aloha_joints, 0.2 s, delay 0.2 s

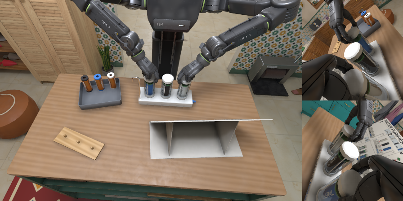R joints 127 42 -141 127 84 -20 20, 424 -94 165, 0 -1 -100, 47 88 -1, 49, tips 14 10 105, 21 71 105, 5 72 105, -8 33 49, -18 34 44. L joints 116 47 -128 125 87 -29 10, 423 84 165, 0 1 -100, -40 92 1, 49, tips 13 -10 105, 20 -72 105, 5 -72 105, -8 -35 48, -18 -35 44. Torso joints 740. Base. Camera 1013 -55 775, -59 -3 -80, -7 100 2
[2.024, 0.817, -2.234, 2.187, 1.522, -0.503, 0.182, 0.61, 0.013, -0.010, 0.105, 0.020, -0.072, 0.105, 0.005, -0.072, 0.105, -0.008, -0.035, 0.048, -0.018, -0.035, 0.044, 2.209, 0.734, -2.467, 2.212, 1.469, -0.343, 0.355, 0.61, 0.014, 0.010, 0.105, 0.021, 0.071, 0.105, 0.005, 0.072, 0.105, -0.008, 0.033, 0.049, -0.018, 0.034, 0.044, 0.740, 0.000, 0.000, 0.000]

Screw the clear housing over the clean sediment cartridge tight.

[1.743, 0.789, -1.911, 1.903, 2.180, -0.913, -1.021, 0.43, 0.015, -0.042, 0.097, 0.019, -0.055, 0.104, 0.005, -0.055, 0.101, -0.008, -0.036, 0.047, -0.018, -0.035, 0.042, 2.037, 0.738, -2.224, 2.373, 0.853, -0.949, 1.526, 0.43, 0.015, 0.042, 0.097, 0.018, 0.054, 0.103, 0.005, 0.054, 0.101, -0.008, 0.034, 0.048, -0.018, 0.034, 0.044, 0.740, 0.000, 0.000, 0.000]
